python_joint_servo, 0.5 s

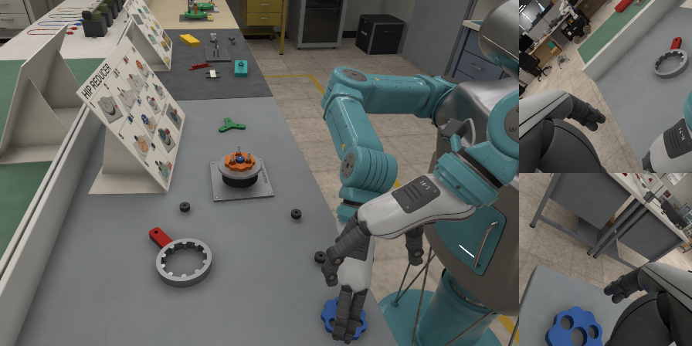R joints 117 -5 -95 76 87 -52 25, 525 182 901, 1 0 -100, 49 87 0, 96, tips 15 -12 123, 24 106 124, 7 105 125. L joints 125 52 -72 111 80 -97 57, 540 232 1061, 1 0 -100, -100 0 -1, 96, tips 15 12 123, 21 -106 124, 4 -106 125. Torso joints 157. Base. Camera 750 490 1409, -18 -79 -58, -98 19 3
right.servo_j([2.038, -0.086, -1.659, 1.329, 1.516, -0.914, 0.430])
right.gripper.move(0.096)
right.move_thumb(0.015, -0.012, 0.123)
right.move_index(0.024, 0.106, 0.124)
right.move_middle(0.007, 0.105, 0.125)
left.servo_j([2.176, 0.915, -1.260, 1.941, 1.403, -1.686, 0.988])
left.gripper.move(0.096)
left.move_thumb(0.015, 0.012, 0.123)
left.move_index(0.021, -0.106, 0.124)
left.move_middle(0.004, -0.106, 0.125)
torso.move(0.157)
base.move(0.000, 0.000, 0.000)

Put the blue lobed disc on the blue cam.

right.servo_j([1.951, -0.081, -1.638, 1.350, 1.415, -0.921, 0.458])
right.gripper.move(0.091)
right.move_thumb(0.015, -0.006, 0.124)
right.move_index(0.024, 0.099, 0.126)
right.move_middle(0.007, 0.099, 0.125)
left.servo_j([2.178, 0.915, -1.258, 1.942, 1.405, -1.688, 0.988])
